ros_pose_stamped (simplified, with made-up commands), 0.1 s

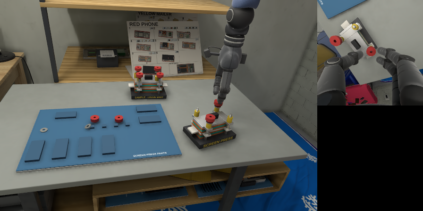R 594 -330 150, 0 0 -100, 66 -75 0, 37, tips 0 -31 176, 15 29 178, -15 29 178. Base. Camera 170 295 522, 66 -54 -52, -60 -80 7
pose: {position: {x: 0.5936, y: -0.3300, z: 0.1502}, orientation: {x: 0.935, y: 0.354, z: 0.001, w: 0.000}}
gripper: {position: 0.0374}
thumb: {thumb_x: 0.0000, thumb_y: -0.0307, thumb_z: 0.1764}
index: {index_x: 0.0152, index_y: 0.0292, index_z: 0.1776}
middle: {middle_x: -0.0152, middle_y: 0.0293, middle_z: 0.1784}
base: {forward: 0.0000, left: 0.0000, turn_left: 0.000}

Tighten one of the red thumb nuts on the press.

pose: {position: {x: 0.5948, y: -0.3310, z: 0.1498}, orientation: {x: 0.931, y: 0.366, z: 0.003, w: 0.000}}
gripper: {position: 0.0378}
thumb: {thumb_x: 0.0000, thumb_y: -0.0305, thumb_z: 0.1765}
index: {index_x: 0.0152, index_y: 0.0290, index_z: 0.1777}
middle: {middle_x: -0.0152, middle_y: 0.0300, middle_z: 0.1786}
